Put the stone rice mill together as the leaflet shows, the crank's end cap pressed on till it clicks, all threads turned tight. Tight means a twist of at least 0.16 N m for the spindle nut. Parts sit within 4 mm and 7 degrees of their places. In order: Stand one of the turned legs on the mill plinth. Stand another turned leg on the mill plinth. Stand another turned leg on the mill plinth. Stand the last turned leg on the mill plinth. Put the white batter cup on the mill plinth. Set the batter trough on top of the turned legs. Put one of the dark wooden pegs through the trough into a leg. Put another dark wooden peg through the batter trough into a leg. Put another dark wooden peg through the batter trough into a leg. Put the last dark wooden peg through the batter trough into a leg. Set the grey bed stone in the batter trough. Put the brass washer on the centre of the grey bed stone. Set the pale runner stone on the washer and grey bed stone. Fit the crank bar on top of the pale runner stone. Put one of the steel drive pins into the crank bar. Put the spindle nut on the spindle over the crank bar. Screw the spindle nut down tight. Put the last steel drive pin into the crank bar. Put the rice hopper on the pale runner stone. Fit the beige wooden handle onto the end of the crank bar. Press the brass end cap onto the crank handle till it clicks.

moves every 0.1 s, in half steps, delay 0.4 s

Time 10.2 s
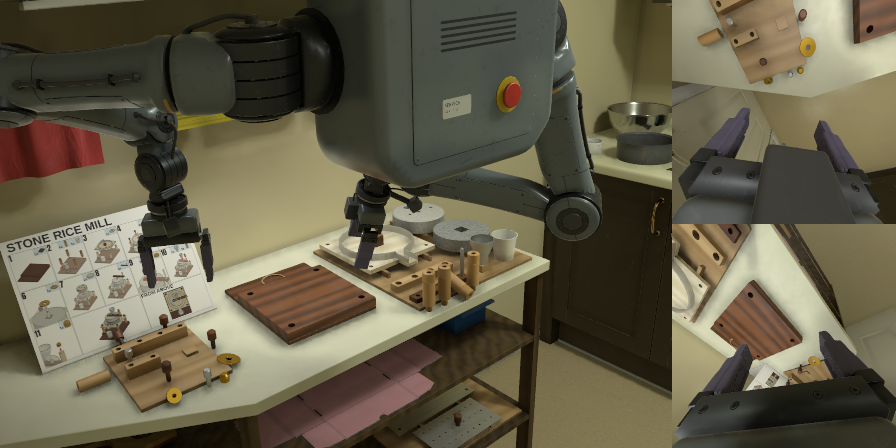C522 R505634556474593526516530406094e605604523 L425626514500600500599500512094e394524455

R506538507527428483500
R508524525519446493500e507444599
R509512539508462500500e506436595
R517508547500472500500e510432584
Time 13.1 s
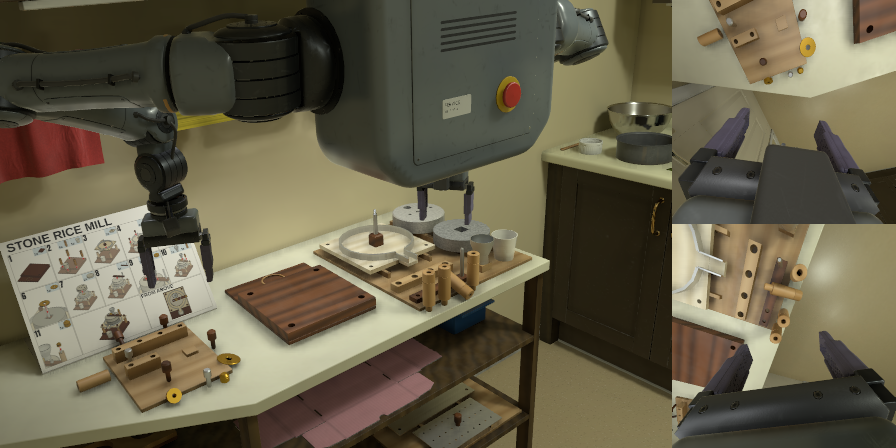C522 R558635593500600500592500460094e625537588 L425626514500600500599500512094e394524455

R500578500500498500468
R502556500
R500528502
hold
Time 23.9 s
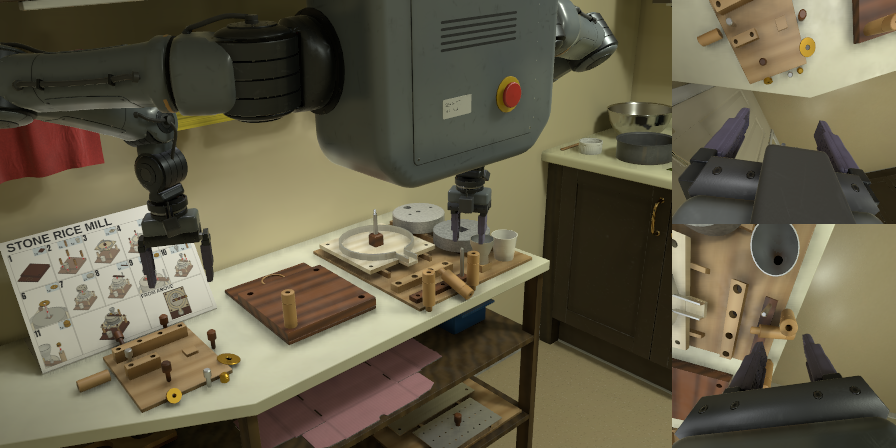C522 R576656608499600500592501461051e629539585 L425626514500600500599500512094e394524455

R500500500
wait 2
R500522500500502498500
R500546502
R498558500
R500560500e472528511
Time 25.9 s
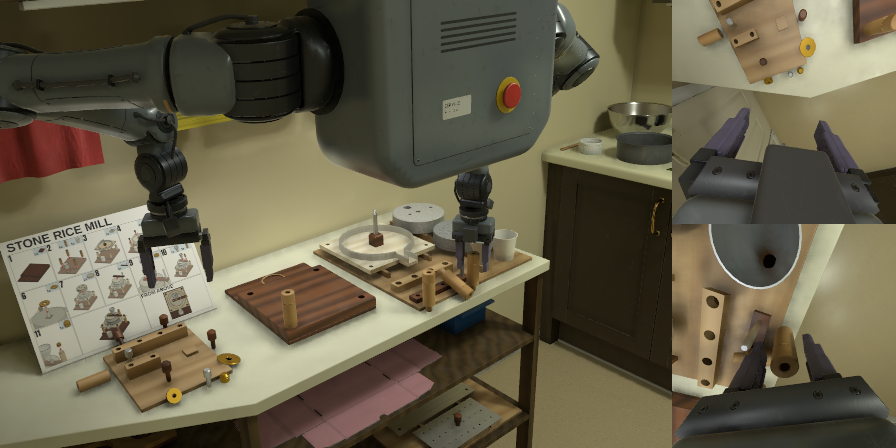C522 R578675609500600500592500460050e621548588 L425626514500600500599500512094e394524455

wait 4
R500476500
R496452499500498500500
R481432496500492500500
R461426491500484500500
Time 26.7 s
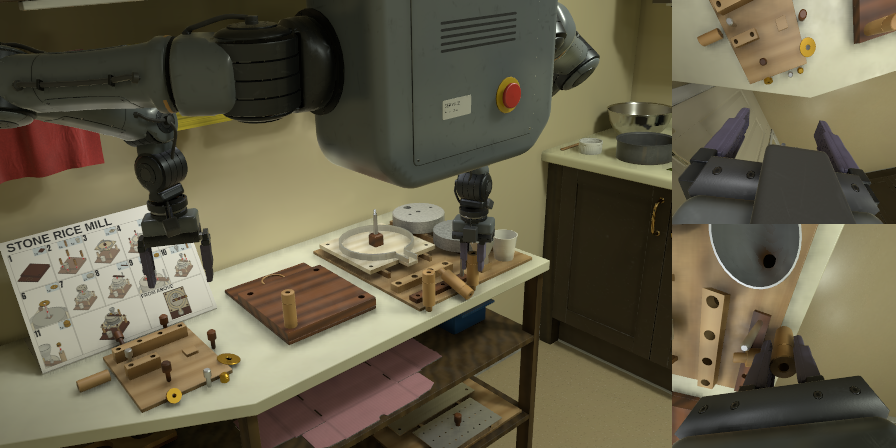C522 R578675609500600500592500460028e621548588 L425626514500600500599500512094e394524455

R435438487500480500500
R418456483498478500500
R407474479500476500500
R405486479500476498500
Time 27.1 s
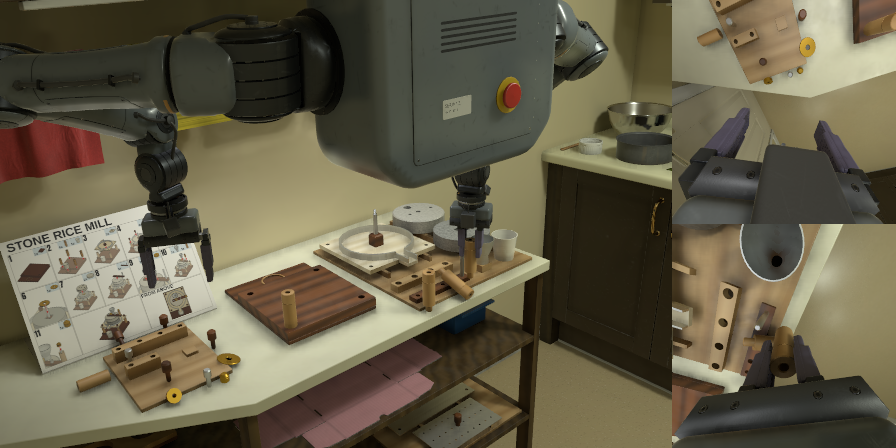C522 R575663608500600500593500464028e625543587 L425626514500600500599500512094e394524455

R402496478500476500500e423514533
R402500478500478500500e418518528
R404504477500478500500e417522522
R404506477500478500500
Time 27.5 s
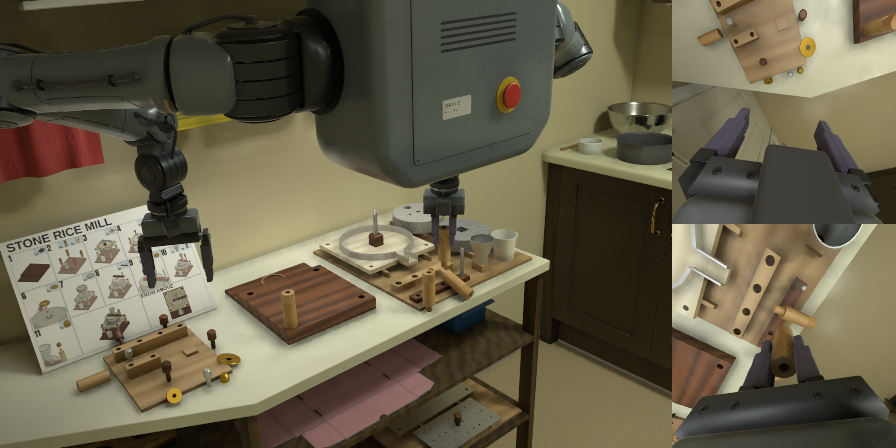C522 R557655604500600500598500481028e619543591 L425626514500600500599500512094e394524455

R405506479500476500500
R405510479500476500500
R409518479500480500500
R415524481500484502500
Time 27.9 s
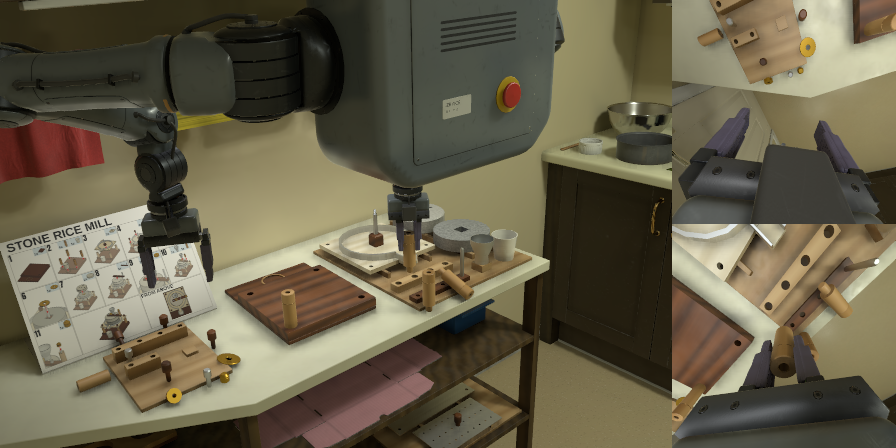C522 R535655599500600500600500499028e601547597 L425626514500600500599500512094e394524455

R439528486500490502500
R465530492
R485520497500498500500
hold
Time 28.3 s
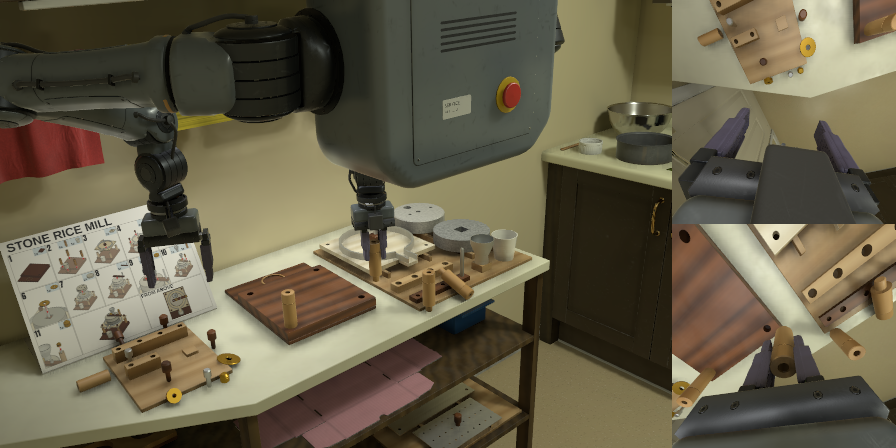C522 R514658595500600500599500516028e581552599 L425626514500600500599500512094e394524455

hold
hold
hold
hold
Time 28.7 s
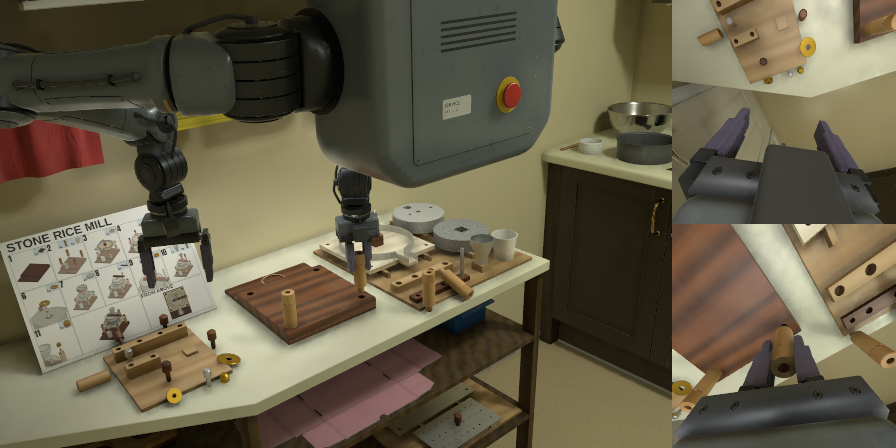C522 R507663593500600500598500519028e571556597 L425626514500600500599500512094e394524455

hold
R500510498
R501520498
R501526498
R500526500
R498526500
R500522500
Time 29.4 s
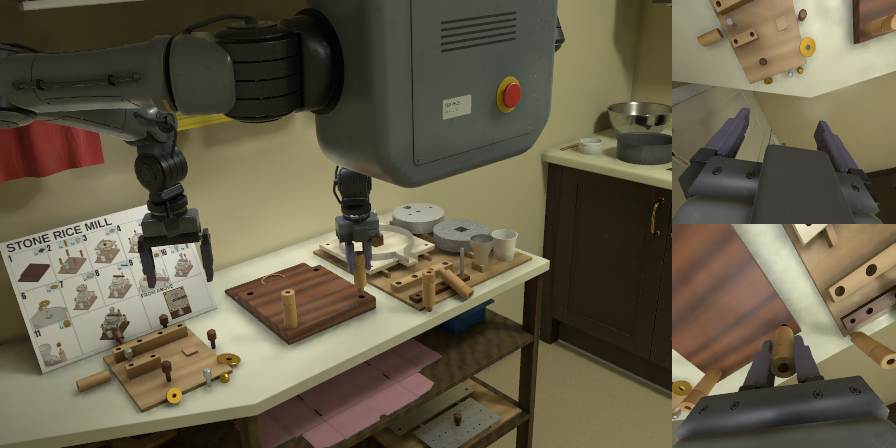C522 R507664593500600500598500519028e571557596 L425626514500600500599500512094e394524455

R500512500
hold
hold
R500502500500500500517
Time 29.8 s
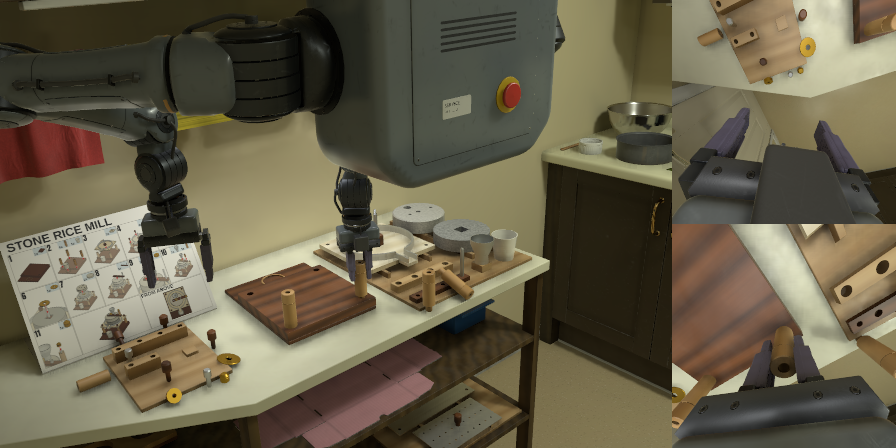C522 R507670593500600500598500519028e569560595 L425626514500600500599500512094e394524455

hold
hold
hold
hold
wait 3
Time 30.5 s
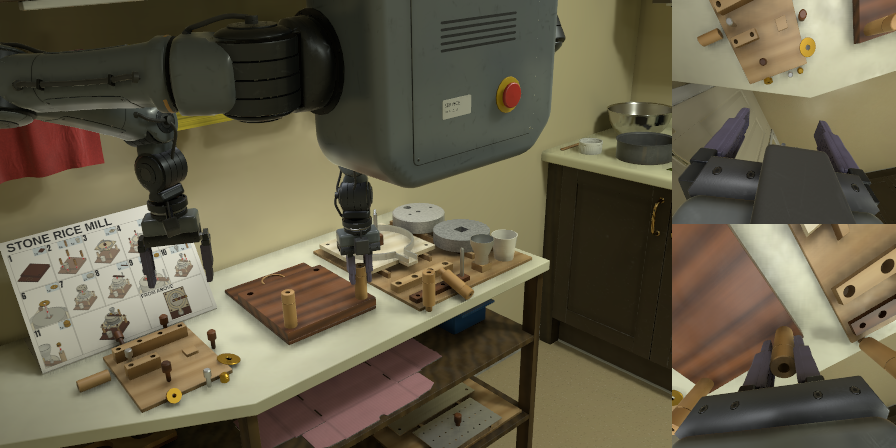C522 R507671593500600500598500519028e569561594 L425626514500600500599500512094e394524455

R500474500
R500446500500500500506e514468515
R506428501e523458519
R522424497500502500500e535460518
R553442491500504500500e561468514
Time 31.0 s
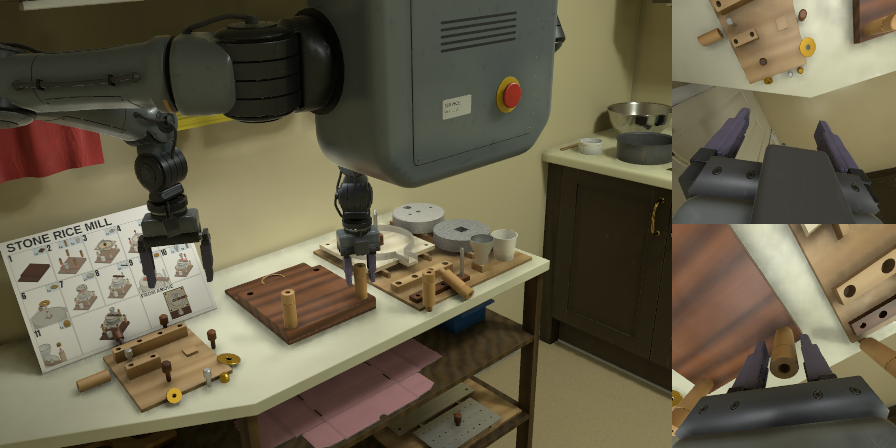C522 R507672593500600500598500519045e569561594 L425626514500600500599500512094e394524455

R585466486500504500500
R603488482500506498500
R607500483500506498500
R605510483498506500500
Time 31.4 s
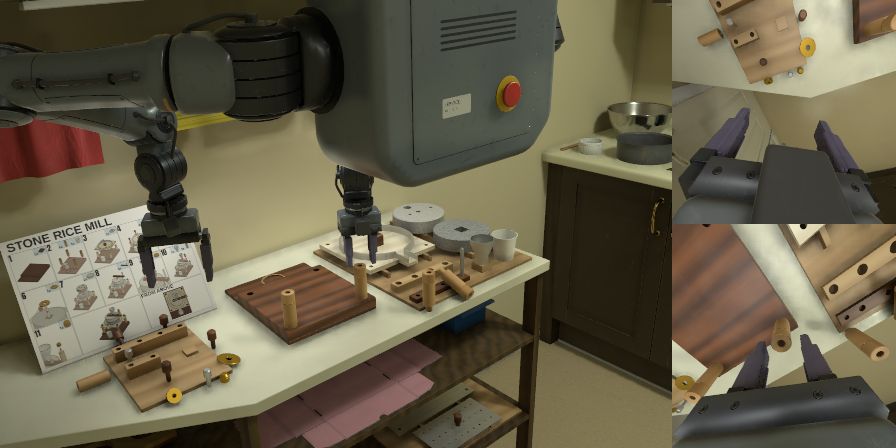C522 R509657592499600500598500519045e574553598 L425626514500600500599500512094e394524455

R597518483498506500500
R571526487
R544532494
R522522497
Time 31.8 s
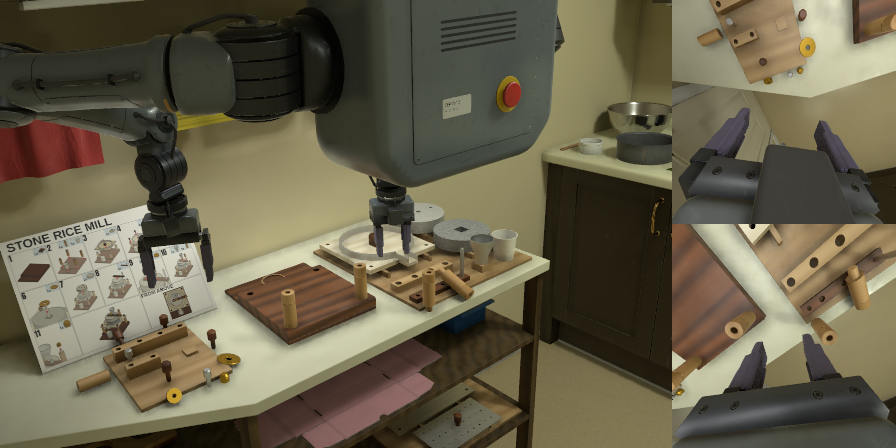C522 R530653589500600501599500515051e595549598 L425626514500600500599500512094e394524455

hold
hold
hold
hold
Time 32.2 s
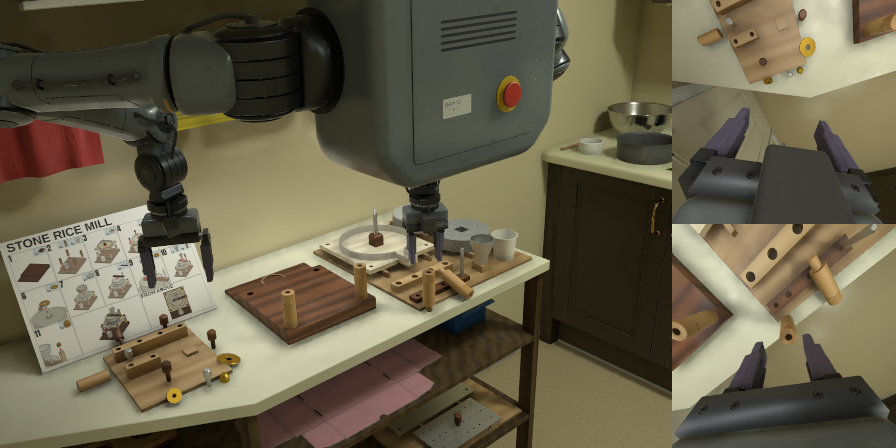C522 R547658587500600500599500512051e609548594 L425626514500600500599500512094e394524455

R500522502
R500544502
R500558500
R500560502500502500500e475526500
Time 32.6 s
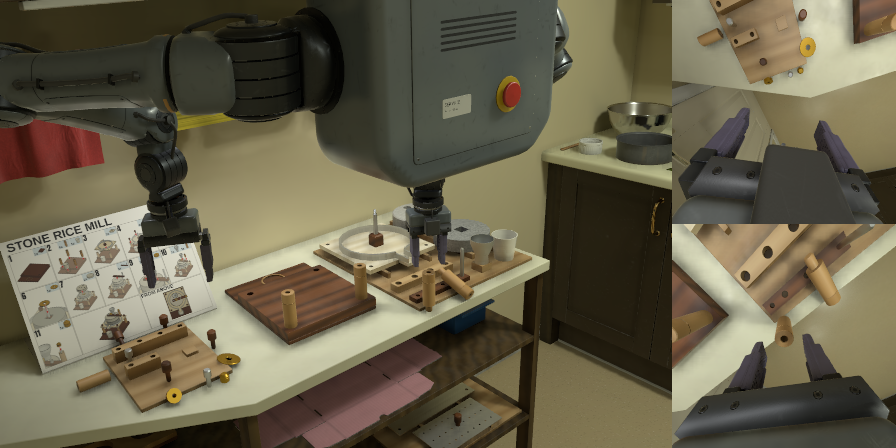C522 R548659586500600500599500512051e610548594 L425626514500600500599500512094e394524455

R500548500
R500530500
R502514500
R500504500
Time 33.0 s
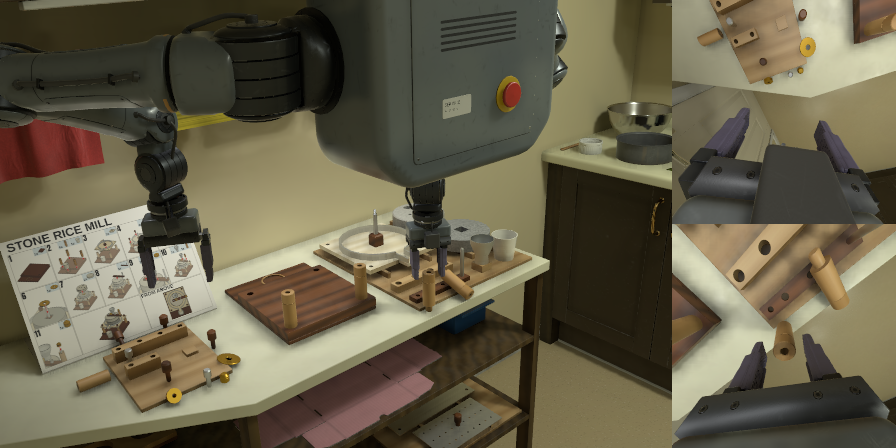C522 R548669587500600500599500512051e607552593 L425626514500600500599500512094e394524455

hold
R500500500500500500460
R500500500500500500460
R500500500500500500460
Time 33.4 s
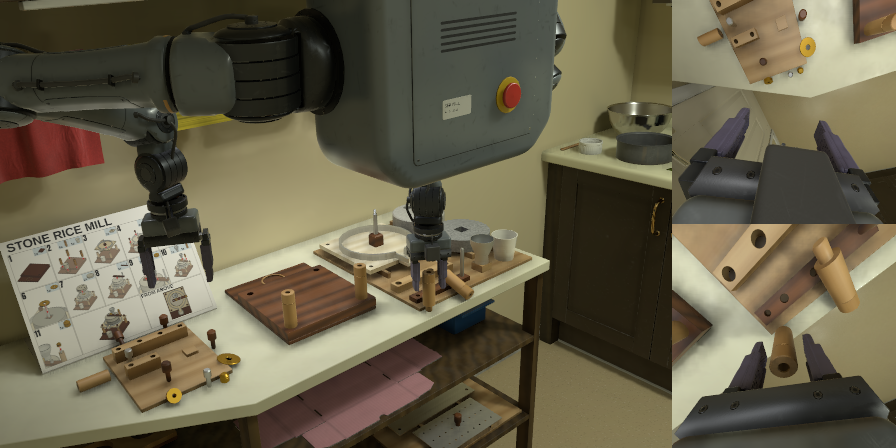C522 R548675587500600500599500511051e604556593 L425626514500600500599500512094e394524455

hold
hold
R500500500500500500460
hold
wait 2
